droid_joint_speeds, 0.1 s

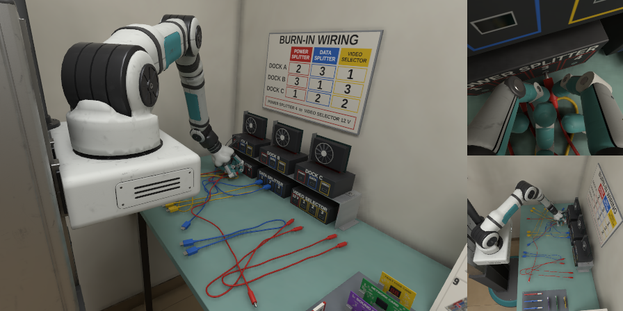R joints -47 69 81 -77 36 -85, 611 380 813, 62 -19 -76, -76 -38 -52, 19, tips 0 -4 139, 19 2 141, 16 22 108, 12 -17 93, -25 -8 108. Torso joints 780. Base. Camera -40 -470 1305, 55 75 -36, 82 -58 6

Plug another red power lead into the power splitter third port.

[0.01, -0.02, 0.00, 0.03, 0.00, -0.05, 0.88, 0.000, 0.000, 0.000, 0.000, 0.000, 0.000, 0.000, 0.000, 0.000, 0.000, 0.000, 0.000, 0.000, 0.000, 0.000, 0.000, 0.000, 0.000, 0.00]
